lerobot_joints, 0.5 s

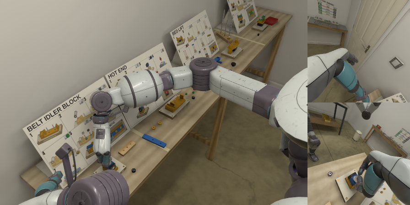R joints 109 31 -87 79 116 -72 -69, 760 -31 86, 0 -3 -100, -35 94 -2, 0, tips 24 44 133, 27 69 134, 9 54 81. L joints 77 50 -11 129 41 -110 116, 697 343 425, 66 -44 -61, -42 -89 19, 119, tips 21 14 152, 30 -130 154, 6 -130 154. Torso joints 424. Base. Camera 294 543 1017, 31 -69 -65, -91 -41 0
{"right_j1.pos": 109.4, "right_j2.pos": 31.1, "right_j3.pos": -87.2, "right_j4.pos": 78.8, "right_j5.pos": 116.2, "right_j6.pos": -72.3, "right_j7.pos": -68.7, "right_grip.pos": 0, "right_thumb_x.pos": 23.5, "right_thumb_y.pos": 44.3, "right_thumb_z.pos": 132.5, "right_index_x.pos": 27.5, "right_index_y.pos": 69.1, "right_index_z.pos": 134.4, "right_middle_x.pos": 9.0, "right_middle_y.pos": 53.7, "right_middle_z.pos": 81.5, "left_j1.pos": 77.1, "left_j2.pos": 50.4, "left_j3.pos": -10.8, "left_j4.pos": 128.7, "left_j5.pos": 41.2, "left_j6.pos": -110.0, "left_j7.pos": 116.1, "left_grip.pos": 100, "left_thumb_x.pos": 21.4, "left_thumb_y.pos": 13.5, "left_thumb_z.pos": 151.9, "left_index_x.pos": 29.9, "left_index_y.pos": -129.6, "left_index_z.pos": 153.6, "left_middle_x.pos": 5.8, "left_middle_y.pos": -130.1, "left_middle_z.pos": 154.5, "t1.pos": 423.7, "forward.pos": 0.0, "left.pos": 0.0, "turn_left.pos": 0.0}

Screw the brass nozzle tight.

{"right_j1.pos": 114.1, "right_j2.pos": 40.0, "right_j3.pos": -95.7, "right_j4.pos": 96.2, "right_j5.pos": 93.3, "right_j6.pos": -45.8, "right_j7.pos": -12.2, "right_grip.pos": 0, "right_thumb_x.pos": 25.5, "right_thumb_y.pos": 50.8, "right_thumb_z.pos": 129.9, "right_index_x.pos": 29.1, "right_index_y.pos": 63.0, "right_index_z.pos": 132.0, "right_middle_x.pos": 9.0, "right_middle_y.pos": 54.8, "right_middle_z.pos": 79.4, "left_j1.pos": 77.3, "left_j2.pos": 50.4, "left_j3.pos": -11.0, "left_j4.pos": 128.6, "left_j5.pos": 41.1, "left_j6.pos": -110.1, "left_j7.pos": 116.1, "left_grip.pos": 100, "left_thumb_x.pos": 21.3, "left_thumb_y.pos": 13.5, "left_thumb_z.pos": 151.9, "left_index_x.pos": 29.9, "left_index_y.pos": -129.6, "left_index_z.pos": 153.6, "left_middle_x.pos": 5.8, "left_middle_y.pos": -130.1, "left_middle_z.pos": 154.5, "t1.pos": 423.3, "forward.pos": 0.0, "left.pos": -0.1, "turn_left.pos": 0.0}
